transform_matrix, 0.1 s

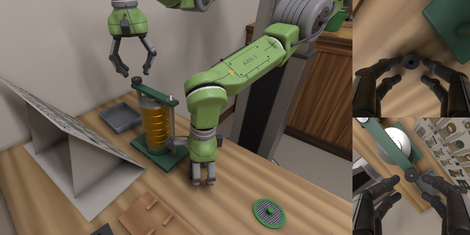R 588 -99 258, 0 0 -100, 85 -52 0, 38, tips 18 -27 147, 18 27 147, -18 27 147, -18 -27 147. L 571 144 18, 0 1 -100, -62 -79 0, 38, tips 19 27 147, 18 -27 147, -18 -26 146, -18 26 146. Camera 830 355 464, -51 -61 -60, -75 66 -3
right matrix: 0.522 0.853 -0.002 0.588 0.853 -0.522 -0.004 -0.099 -0.004 0.001 -1.000 0.258; gripper: 0.038; thumb: 0.018 -0.027 0.147; index: 0.018 0.027 0.147; middle: -0.018 0.027 0.147; ring: -0.018 -0.027 0.147
left matrix: 0.785 -0.619 -0.001 0.571 -0.619 -0.785 0.007 0.144 -0.006 -0.005 -1.000 0.018; gripper: 0.038; thumb: 0.019 0.027 0.147; index: 0.018 -0.027 0.147; middle: -0.018 -0.026 0.146; ring: -0.018 0.026 0.146

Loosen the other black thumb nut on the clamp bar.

right matrix: 0.461 0.887 -0.002 0.591 0.887 -0.461 -0.004 -0.100 -0.005 0.000 -1.000 0.246; index: 0.018 0.027 0.146; middle: -0.018 0.027 0.146; ring: -0.018 -0.027 0.146
left thumb: 0.019 0.028 0.147; middle: -0.018 -0.027 0.147
